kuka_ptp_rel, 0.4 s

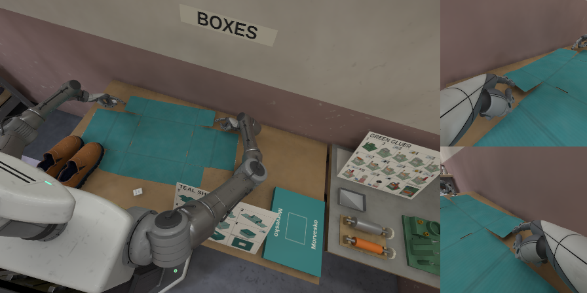R joints 49 42 -52 53 112 -51 -23, 720 -263 22, -28 46 -84, 88 48 -3, 0, tips 27 85 102, 37 123 129, 5 43 71, -11 41 64. L joints 36 50 -34 58 105 -56 -23, 675 396 23, -21 -49 -84, -94 35 3, 0, tips 27 -84 103, 37 -124 128, 6 -43 69, -11 -41 64. Torso joints 787. Base. Camera 86 -316 1062, 46 3 -89, 23 -97 9

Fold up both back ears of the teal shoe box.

R: PTP_REL {A1 -0.02, A2 -0.37, A3 -1.92, A4 0.88, A5 -2.65, A6 2.07, A7 1.39}
R: SET_index({index_x -1.0, index_y -1.1, index_z 0.3})
L: PTP_REL {A1 0.37, A2 0.43, A3 -3.68, A4 1.41, A5 -1.77, A6 3.21, A7 1.94}
L: SET_index({index_x -2.5, index_y 2.2, index_z 0.6})
